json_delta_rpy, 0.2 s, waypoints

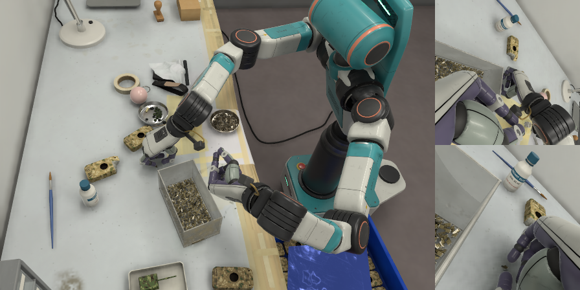R 726 204 758, 0 0 -100, 99 16 0, 1, tips 17 33 104, 18 63 105, 7 36 87, -8 31 78, -18 32 70. L 585 338 970, -4 -100 -4, -71 0 71, 0, tips 22 -40 122, 21 -54 121, 6 -29 83, -8 -25 78, -19 -28 75. Camera 713 802 1636, -15 -59 -79, -99 15 8

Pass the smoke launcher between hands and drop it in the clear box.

{"right": {"position": {"x": 3.7, "y": -2.0, "z": -9.3}, "rotation": {"roll": 0.0, "pitch": 0.1, "yaw": 0.1}, "thumb": {"thumb_x": 0.0, "thumb_y": -0.1, "thumb_z": 0.0}, "index": {"index_x": -0.2, "index_y": -0.2, "index_z": -0.1}, "middle": {"middle_x": -0.8, "middle_y": -0.2, "middle_z": -0.4}, "ring": {"ring_x": 0.0, "ring_y": 0.0, "ring_z": -1.0}, "little": {"little_x": 0.2, "little_y": 0.2, "little_z": 0.6}}, "left": {"position": {"x": 0.3, "y": -0.1, "z": -0.2}, "rotation": {"roll": 0.1, "pitch": 0.1, "yaw": -0.3}, "thumb": {"thumb_x": -0.4, "thumb_y": -0.6, "thumb_z": -0.1}, "index": {"index_x": 0.0, "index_y": 0.5, "index_z": -0.6}, "middle": {"middle_x": 0.0, "middle_y": 0.1, "middle_z": -0.1}, "ring": {"ring_x": 0.1, "ring_y": -0.3, "ring_z": 1.1}, "little": {"little_x": 2.5, "little_y": -0.2, "little_z": -1.1}}}
